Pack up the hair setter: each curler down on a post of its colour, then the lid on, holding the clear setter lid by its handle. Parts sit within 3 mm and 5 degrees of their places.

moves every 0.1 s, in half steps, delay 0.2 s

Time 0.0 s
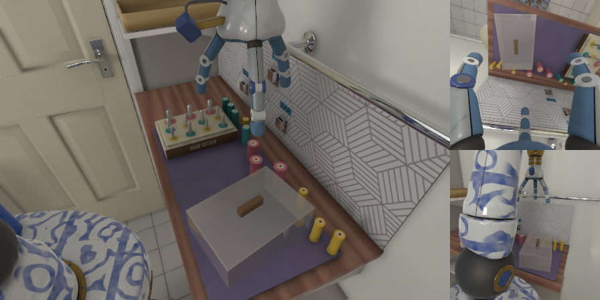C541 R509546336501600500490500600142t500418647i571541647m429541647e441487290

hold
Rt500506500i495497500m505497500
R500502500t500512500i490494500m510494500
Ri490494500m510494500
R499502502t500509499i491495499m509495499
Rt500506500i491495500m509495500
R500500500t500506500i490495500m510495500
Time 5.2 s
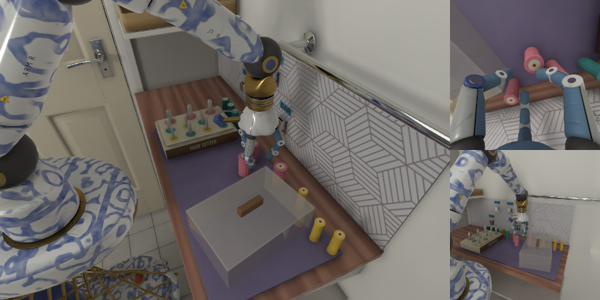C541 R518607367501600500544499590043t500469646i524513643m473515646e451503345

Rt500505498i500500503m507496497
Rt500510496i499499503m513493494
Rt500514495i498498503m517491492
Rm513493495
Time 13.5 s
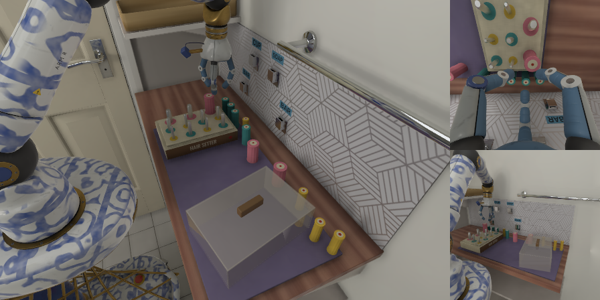C541 R495591429491600502511499599036t500473646i523513645m478513646e451514368

R538546489503492511500t500501500i500499500m501499500
R520528495502496507500t500504499i495497499m505497499
R507512498t500496502i504502502m495503502
R501502498500500500500
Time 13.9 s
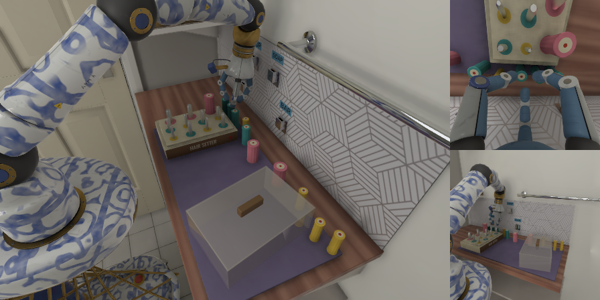C541 R505601426482598502505498600027t500478645i519511644m482510644e459524369

hold
hold
R502510501
R504522501
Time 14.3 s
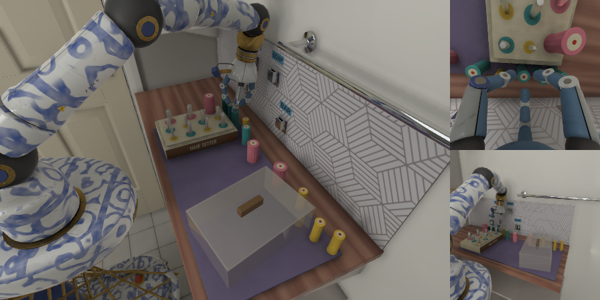C541 R506603425480598502504498600035t500474647i522513646m478513646e460525369

R504536501
R500544500t500503500i498499500m501499500
R498534499t500505500i496498500m503498500
R498516499t500505500
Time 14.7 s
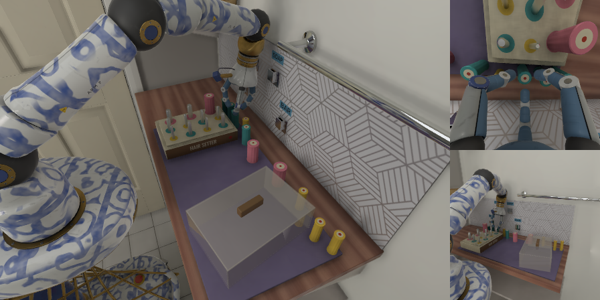C541 R506609425480598502504498600036t500474647i523513646m477513646e462528369

R498504499t500505500i496498500m504498500
Rt500504500i496498500m504498500
Ri496498500
Rt500501500i499499500m501499500
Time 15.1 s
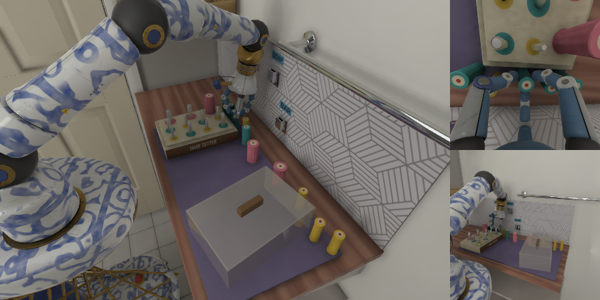C541 R506612425480598502504498600028t500479647i519511646m480511646e462529370

R500496500t500504498i496497498m504498498
R500482500t500508496i491495495m508495496
R500462500t500510495i488493493m511494494
R496436499499496498500i489493494
